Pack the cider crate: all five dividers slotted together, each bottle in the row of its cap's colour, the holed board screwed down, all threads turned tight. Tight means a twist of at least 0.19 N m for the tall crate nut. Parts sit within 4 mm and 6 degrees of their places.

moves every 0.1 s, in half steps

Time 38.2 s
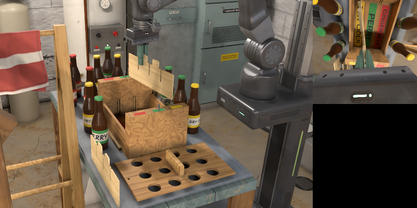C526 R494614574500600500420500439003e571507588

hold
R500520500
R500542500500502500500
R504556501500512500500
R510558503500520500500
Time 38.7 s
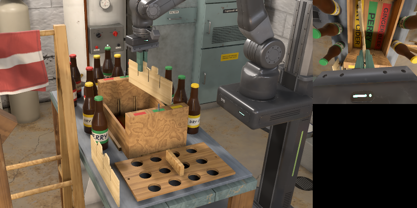C526 R494622574500600500418500442003e568509587

R511558505500524500500
R511552507500524500500
R507542505500518502500
R506532503
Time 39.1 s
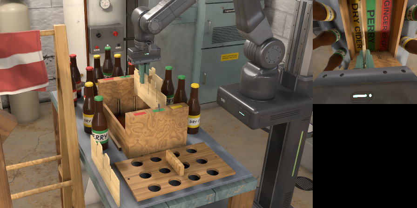C526 R495634575500600500410500456003e563512585

R504522501500502500500
R502518500
R500510500
R500502500
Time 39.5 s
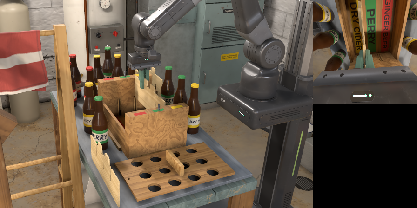C526 R495638575501600499410500457003e560513584

R498500498
hold
R500502498
R504504501
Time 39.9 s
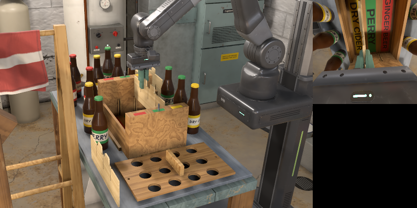C526 R495638575501600500410501457003e559514583

hold
hold
hold
R502498500
R502496500
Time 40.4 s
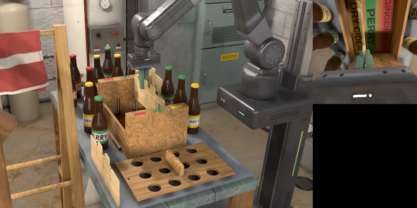C526 R495638575501600499410500457003e560514584

R500496500
R498496500
R496498499
R496498499500500502500
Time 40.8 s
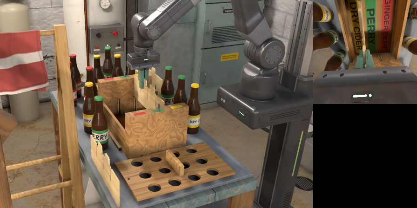C526 R495638575501600500409501458003e559514583

R500498500
R504498501
R506498503
R508500503
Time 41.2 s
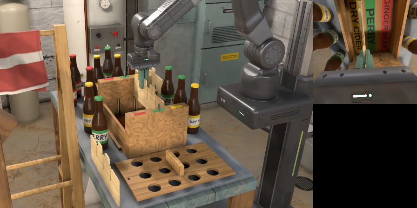C526 R495638575500600500409500458003e560513584

R509500505
hold
hold
R502498500
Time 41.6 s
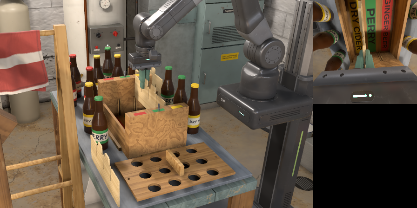C526 R496638575499600499410499457003e561513584

R500500500
R498500500
R498502500
R502502500
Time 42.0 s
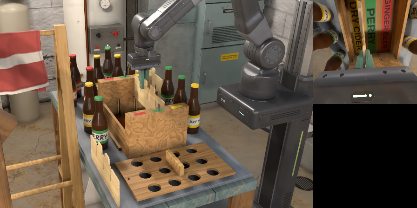C526 R495638575500600500410500457003e560514584

hold
hold
hold
R502516500
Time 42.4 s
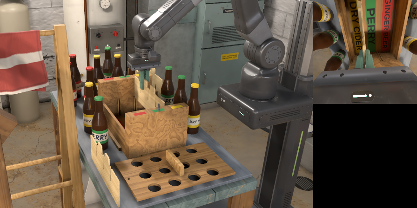C526 R495639575500600500410500457003e560514583

R502534500
R502546500
R502548500
R502548500
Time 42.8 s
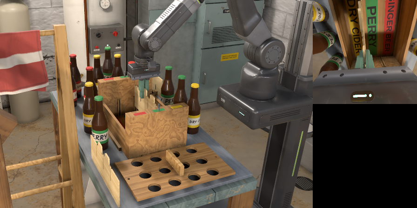C526 R495649575500600500410500457003e554517581

R502544500
R502536502
R502526502
R502514500
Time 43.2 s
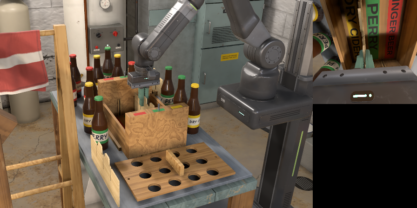C526 R495656575500600500410500457003e549521579

R502504500
hold
hold
R502502500498500500516
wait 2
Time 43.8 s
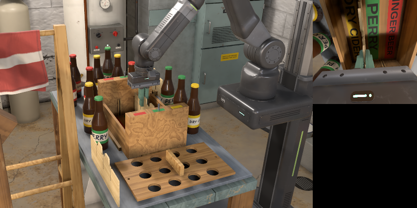C526 R495656575500600500410500457014e549522579

hold
hold
R504498502500500500500
R504486501
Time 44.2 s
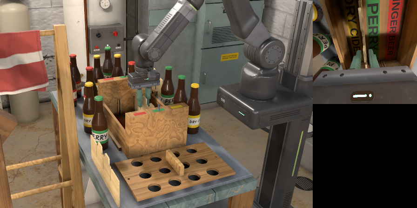C526 R496656575500600500410500457019e548522579

R502462500
R499434496
R497412492
R493410473
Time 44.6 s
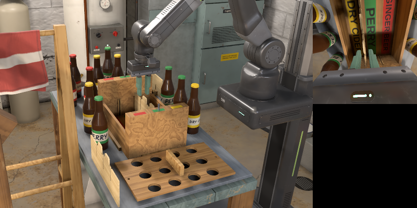C526 R495642573500600500410500457019e556516582

R483422445
R474448422
R469474407
R466490401
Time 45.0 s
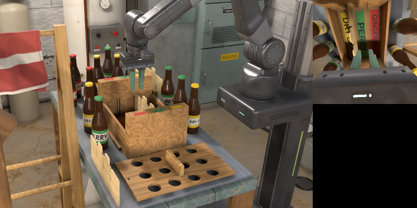C526 R489632556500600500410500457019e559515577

R466494399
R466496399
R468496401
R468496401
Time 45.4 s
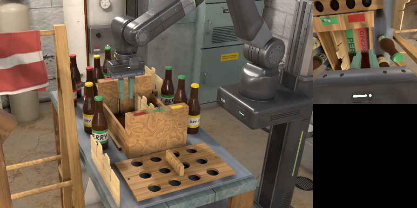C526 R481631535500600500409500457019e554522566

R466498401
R466506401
R466516403
R467526407
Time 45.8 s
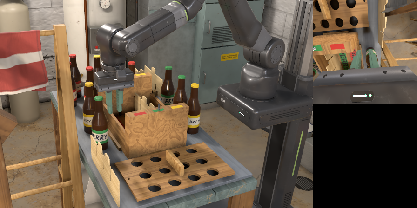C526 R474634513500600500410500457019e548533554

R471536412
R477538427
R482532447
R490518470
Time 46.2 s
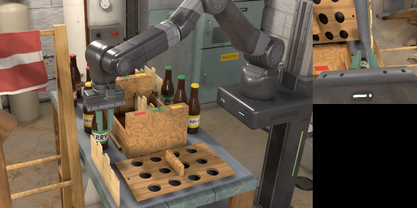C526 R469641500500600500410500457019e543547544

R497506490
hold
hold
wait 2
R499498504
